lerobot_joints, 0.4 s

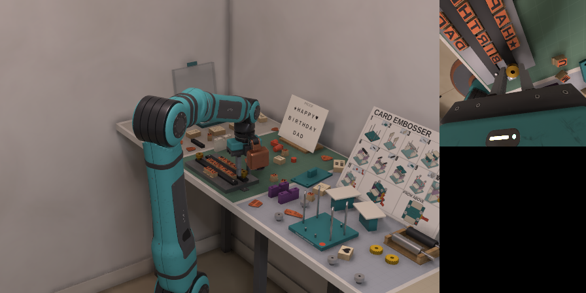R joints -8 -13 124 0 69 132, 494 57 850, 0 0 -100, 83 -56 0, 25. Camera -1311 -1061 1904, 75 51 -41, 56 -83 0
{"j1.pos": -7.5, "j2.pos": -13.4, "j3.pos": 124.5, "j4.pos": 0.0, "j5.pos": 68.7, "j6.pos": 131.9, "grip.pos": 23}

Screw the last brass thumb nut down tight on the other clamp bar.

{"j1.pos": -7.6, "j2.pos": -13.4, "j3.pos": 124.5, "j4.pos": -0.1, "j5.pos": 68.8, "j6.pos": 168.2, "grip.pos": 33}
